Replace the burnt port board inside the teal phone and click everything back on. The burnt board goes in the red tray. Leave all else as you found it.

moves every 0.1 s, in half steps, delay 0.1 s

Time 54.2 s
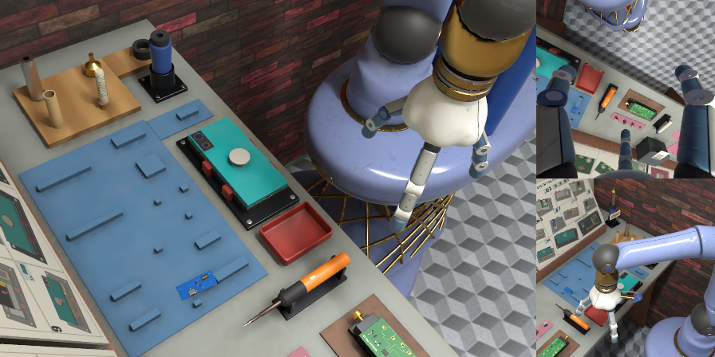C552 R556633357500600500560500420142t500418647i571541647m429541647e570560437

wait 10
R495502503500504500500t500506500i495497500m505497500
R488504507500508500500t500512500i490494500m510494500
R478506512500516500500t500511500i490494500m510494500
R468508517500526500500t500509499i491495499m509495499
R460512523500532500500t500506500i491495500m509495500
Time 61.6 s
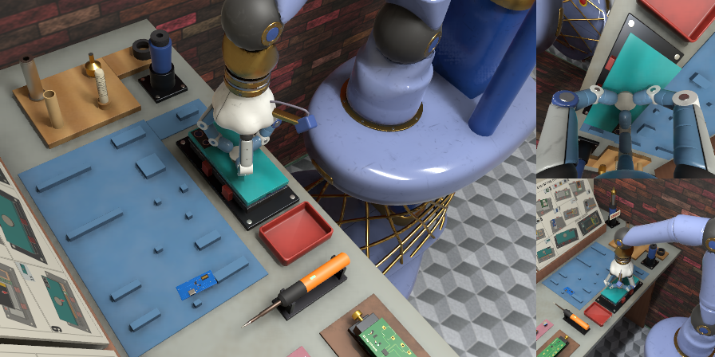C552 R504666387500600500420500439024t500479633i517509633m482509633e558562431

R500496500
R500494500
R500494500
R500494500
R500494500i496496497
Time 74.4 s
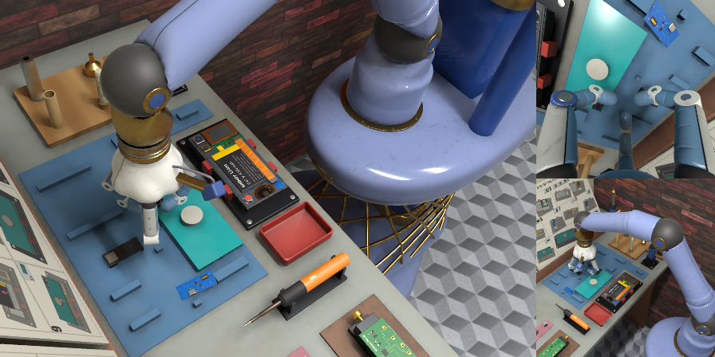C552 R477666360499600499421499439025t500479631i517510631m483510631e534578407

R584498575499500502500t500503499i496498498m504497498
R584500575499500502500t500500501i500500501m499500501
R582500575499500502500
R579498572499500502500
R569500562499500502500
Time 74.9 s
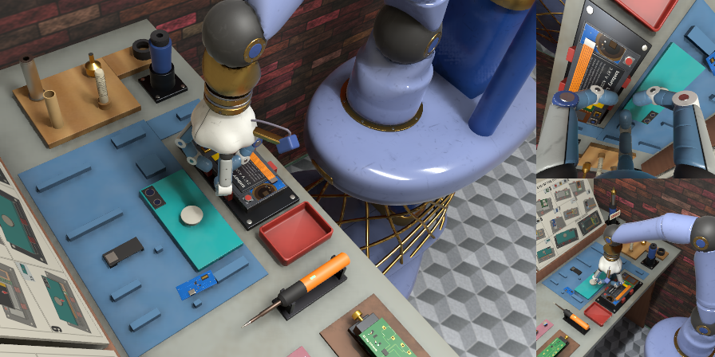C552 R498666379495600497421494439024t500480633i517510632m483510632e553564425

R554504550499500502500
R536508534i501500500
R520510518
R508508509
hold
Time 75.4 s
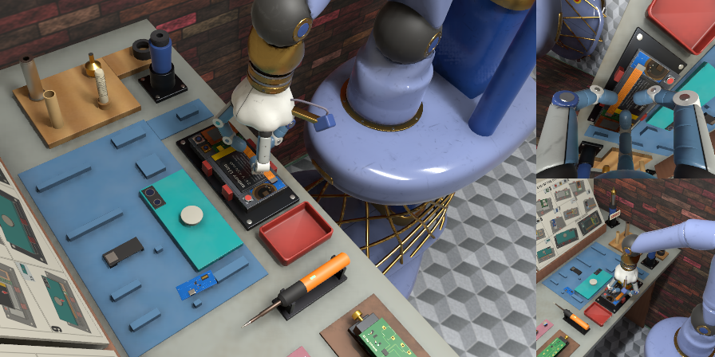C552 R509667389494600496421493439025t500479633i518510633m482510633e564561437

R500500500
hold
hold
hold
R498504499
R498510499
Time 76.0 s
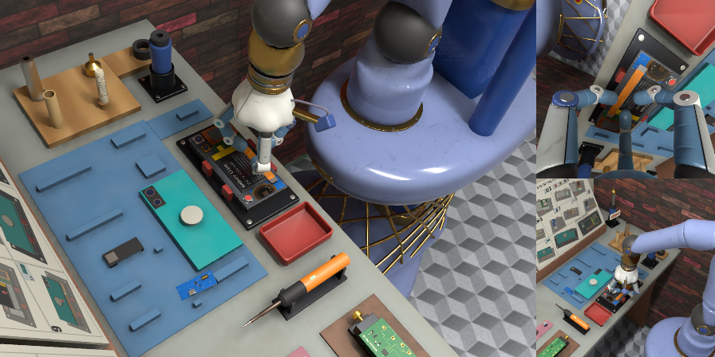C552 R509668389494600496421493439025t500479633i518510633m482510633e564561436

R500514500500502500500
R500514500
R500512500
R500508500
R500504500
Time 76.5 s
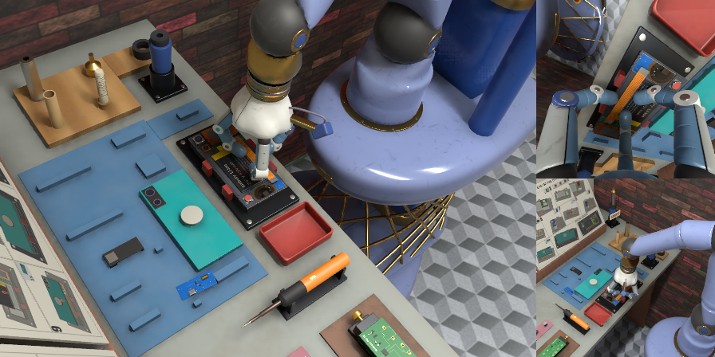C552 R509671389494600496420493440025t500479633i518510632m482510633e562561435

hold
Rt500503500i498499500m502499500
Rt500505500i496498500m504498500
Rt500505500
Rt500504500i496498501m504498501
Rt500504500i496498500m504498500
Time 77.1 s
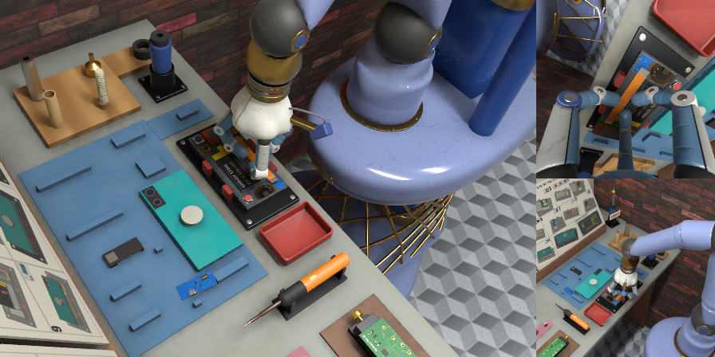C552 R509671389494600496420493440018t500484633i515508632m485508632e562561435

Rt500499500i496498500m504498500
Rt500501499i498499499m502499499
hold
Rt500502499i498499499m502499499
Rt500502499i498499499m502499499
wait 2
R499500502
R499498502
R500496500
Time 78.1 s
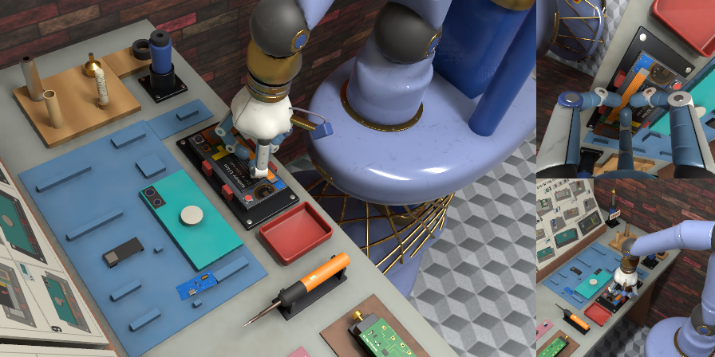C552 R509671389494600496420493440012t500486632i512507632m488507632e562561435

R500496500
R500496500
R500492500
R500490500
R500490500
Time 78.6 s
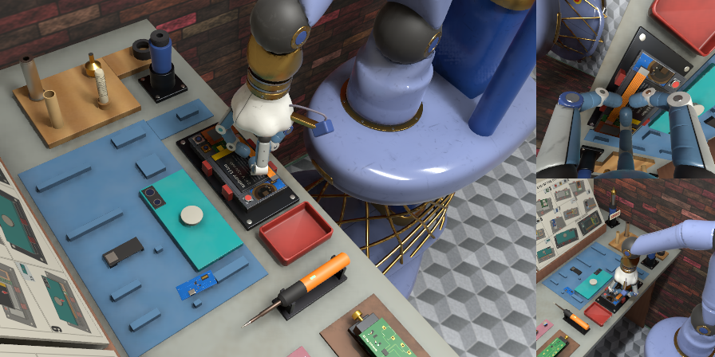C552 R509669389494600496420493440012t500486632i512507632m488507632e563561436

R500488500
R500488500
hold
hold
hold
R494496500
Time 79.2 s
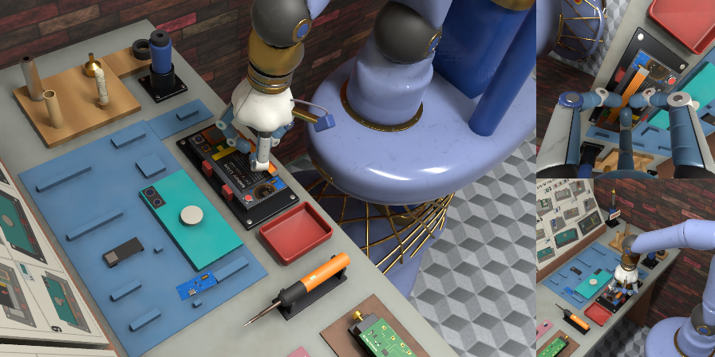C552 R509667389494600496420493440012t500486632i512507632m488507632e564561437

R484490499
R465490500
R446494500501500498500
R423498498
R409500498501500498500
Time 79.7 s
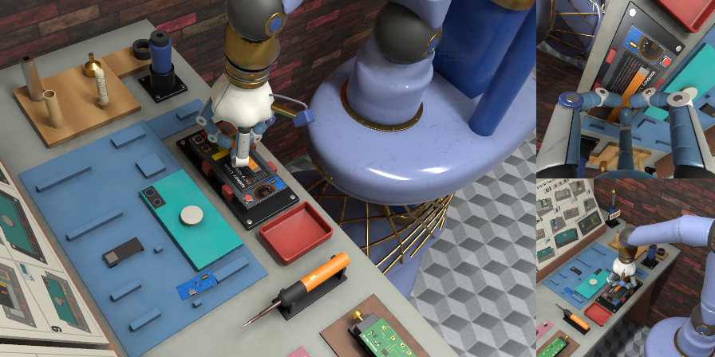C552 R498666389496600496420494440012t500486632i512507632m488507632e558562432

R400500499502502499500
R398500499
R396502498502500501500
R396504498500500500500e431536458
R407512497500502500500
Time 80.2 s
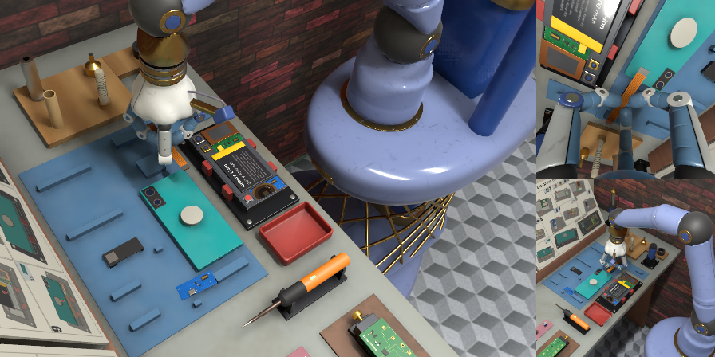C552 R470666389498600498420497440012t500486632i512507632m488507632e539570420

R421524497502502501500
R446538500
R469546499
R485538500
R494528498
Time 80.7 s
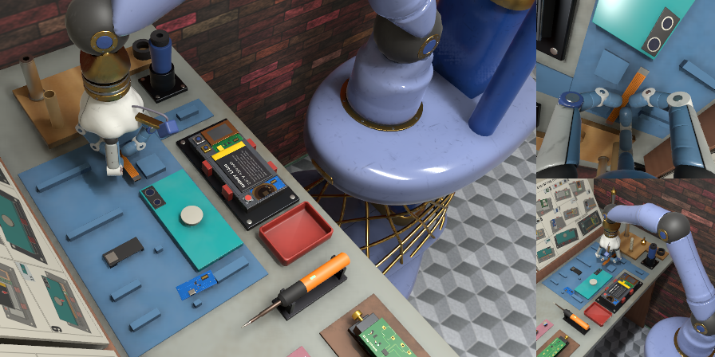C552 R458674388498600500419498441012t500486632i512507632m488507632e528577415

R500518500500500500500
R502512501
R500506500
hold
Rt500499500i501500500m499500500
Rt500496501i504502501m496502501
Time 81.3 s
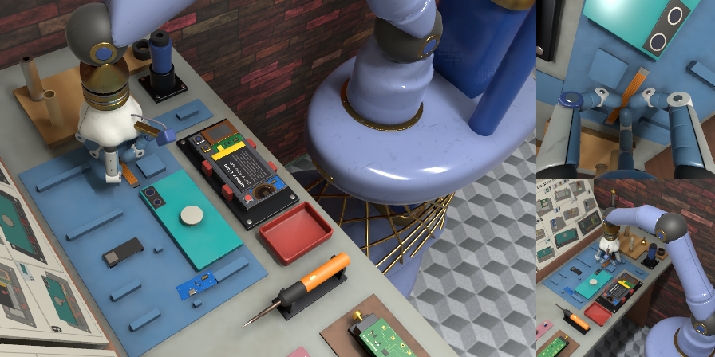C552 R457677388498600500419498441011t500486631i511507631m489507632e526579414

Rt500494501i506503501m494503501
Rt500494501i506503501m494503501
R502502501t500496501i505503501m495502501
Rt500497501i504502501
Rt500497502m497501501
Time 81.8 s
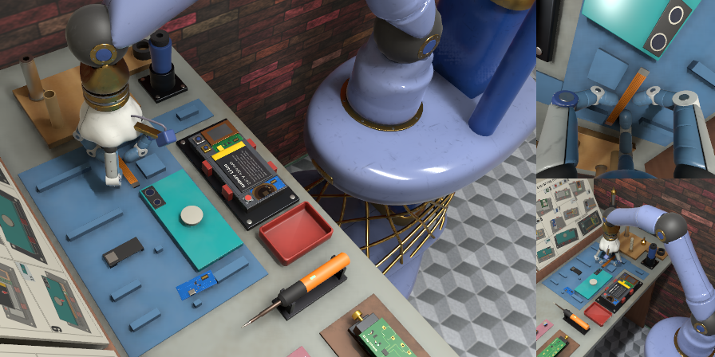C552 R457678388498600500419498441024t500480631i517510632m483510632e526579414

Ri503501501
hold
Ri502501501m498501501
hold
Rt500498502m499501501
R500502500i501501501
R500494500t500497502i501501501
R502482501t500501502i499499501m502499501
R511460497t500504500i496498500m504498500
R525446495t500502499i498499499m502499499
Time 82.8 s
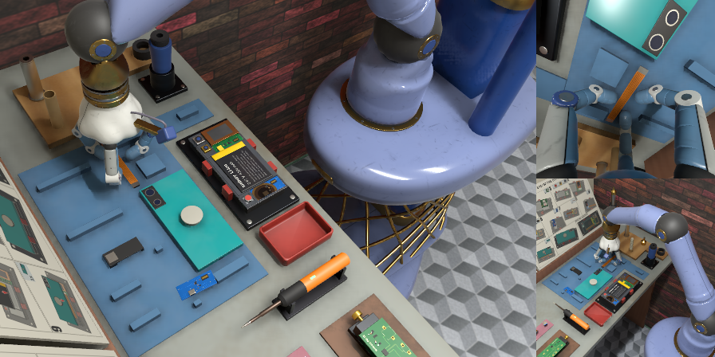C552 R458674388498600500419498441025t500480634i518510633m483510633e528577415

R547452489t500504497i495497497m505497497
R572468482501498498500t500500499i499499499m501499499
R591484475t500502499i497498499m503498499
R602494474i498499499m502499499
R608498474t500502499m503499499
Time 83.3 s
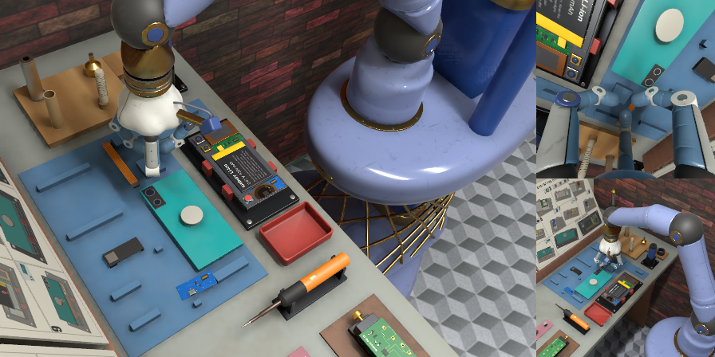C552 R478666383498600499420498440017t500483632i514508631m486508631e543569419

R608498474t500499501i501500501m500500501
R608498474501498496500t500500501i501501502m498501502
R606500473
R595504474
R582510479
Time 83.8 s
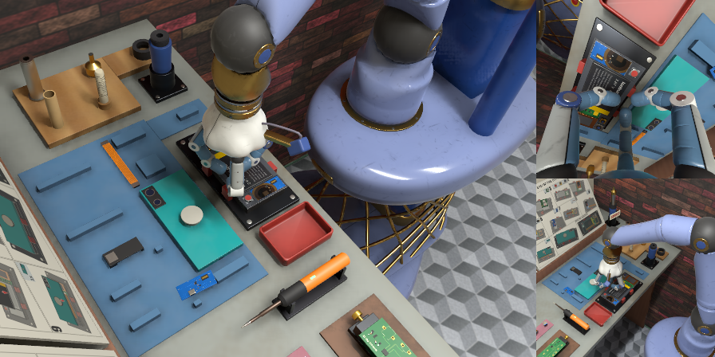C552 R503666377499600500420499440017t500483632i515509632m486508633e555564425

R557518486
R534524491
R516522496
R504516499
R500508500
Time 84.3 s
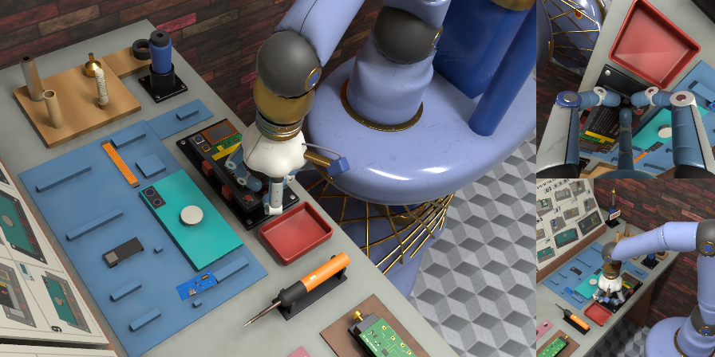C552 R514671374500600500420500440018t500483632i515509633m485508633e558563425

hold
Rt500503500i498498500m501499501
Rt500505500i496497500m503498501
Ri496497500m503498501
Rt500504500i495498500m504498501
Rt500504500i500501499m504498500
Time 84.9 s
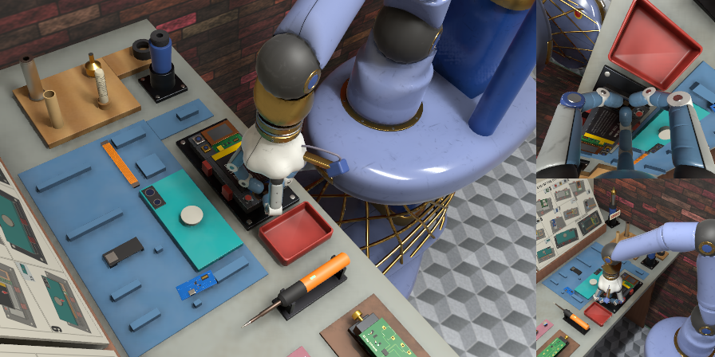C552 R515672374500600500420500440009t500488632i512506633m489506632e558563425

Rt500504500i500501499m504498500
Rt500504500m499500500
Rt500500499i496499498m502499498
R500502500t500501498i494497497m504497497
hold
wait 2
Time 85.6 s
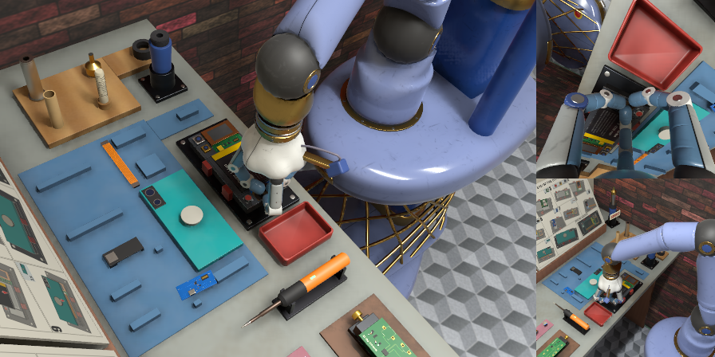C552 R514672374500600500420500440007t500491632i512506633m490505633e558563425

R499500502
R499498502
R500494500
R500490500
R502486501t500501500i496499498
R500484500i498500499m503499498
hold
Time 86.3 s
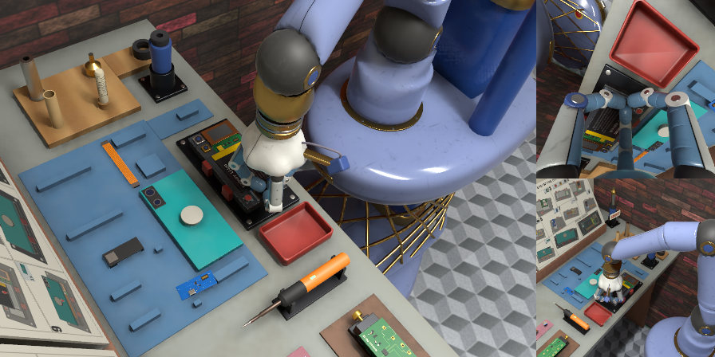C552 R515670374500600500420500440005t500491632i511505632m491505633e559563426

Ri498499499
R500500500
hold
hold
R502494499
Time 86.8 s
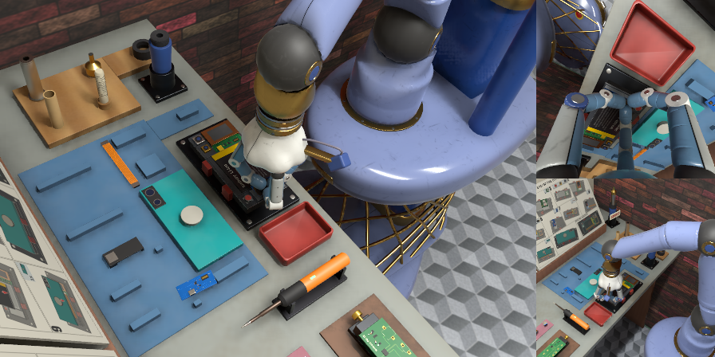C552 R514669374500600500420500440005t500491632i511506632m491505633e559563426

R504490493498500501500
R511490483494500505500
R521492473493500508500
R529494461490500514500
R533498452487500515500
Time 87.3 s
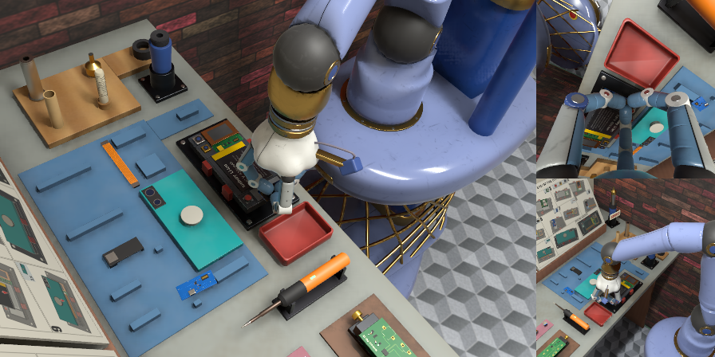C552 R518667368494600495421492440005t500491632i511506632m491505633e562562428

R533500453490500514500
R528502462490500512500i498498498m504498497
R518506476493500508500
R510508488494500505500
R504504495m503499498
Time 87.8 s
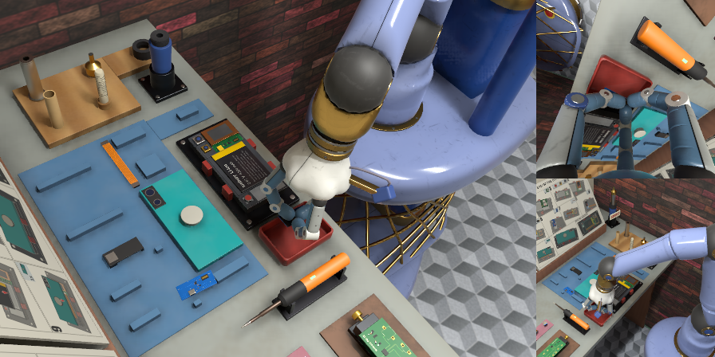C552 R524667360485598488422481441005t500491633i511505632m491505632e564562428

R501500498t500502498
hold
R500500500i498499499m502499498
hold
R500506500
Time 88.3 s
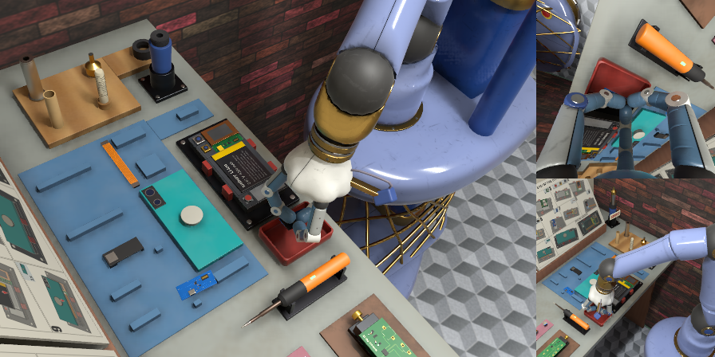C552 R524668359484598487422480441005t500491632i511505632m491505632e564562428

R500512500501500502500
R500522500
R500528500
R498526499
R500518500
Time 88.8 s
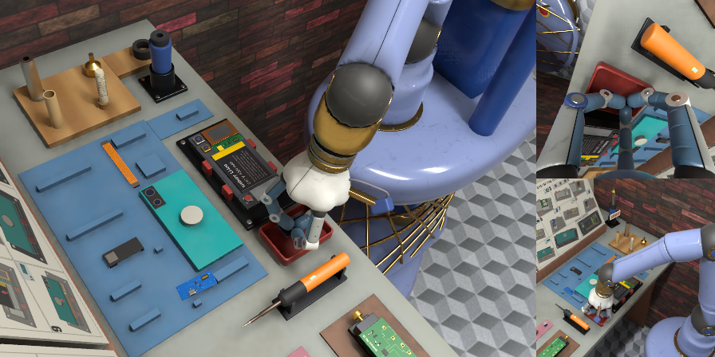C552 R524673359483598488422479441005t500491632i511505632m491505632e563562425

R500512500
R500510500
hold
Rt500501500i499499499m502499499
Rm501500500
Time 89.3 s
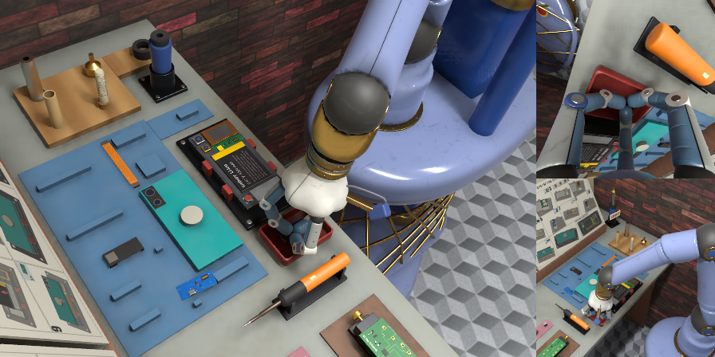C552 R524675359483598488422479441005t500491632i511505632m491505632e562563423

Rt500499500i501500500m499500500
Rt500498500i501501500m499501500
Rt500497500i502501500m498501500
Rt500497500i503502500m498501500
Rm498501500
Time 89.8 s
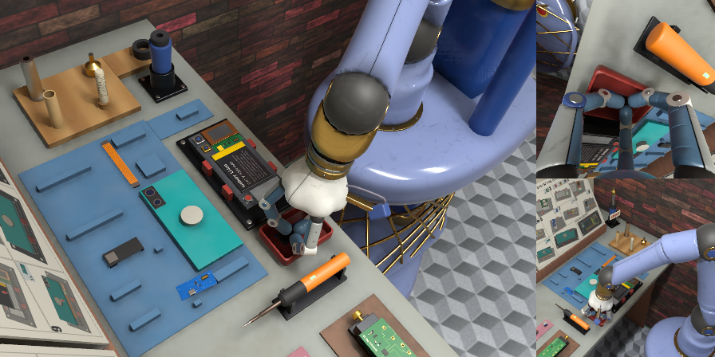C552 R524675359483598487422479441008t500489632i512506632m490506632e562563423

hold
Ri502501501
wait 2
R500490500
R500480500
R497474497501506498500t500499500i499499500
R490472493501512496500i498499500
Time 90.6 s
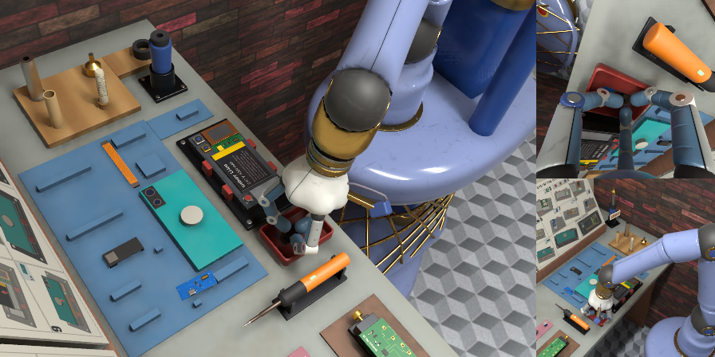C552 R524673359483598487422479441012t500487632i514508633m488507632e563562425

R474472484502518494500t500499501
R460472473502524492500t500499501
R445482461503530490500
R434492455503534490500m499500500
R431500452503536490500
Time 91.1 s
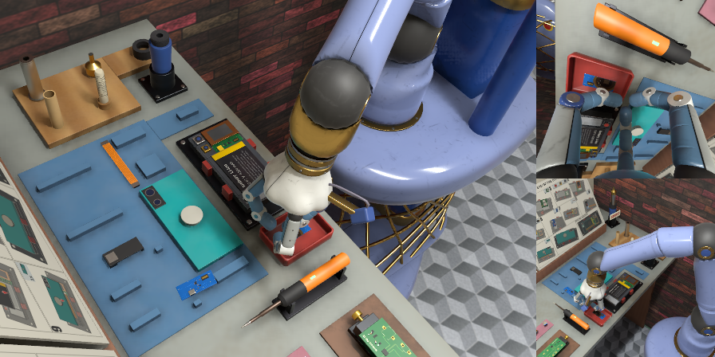C552 R516667353487599492411485456012t500486633i513507633m488507632e559564419

R429502452503538490500
R431502452503536489500
R434502455503534490500
R441500461502530492500
R453500469500524494500
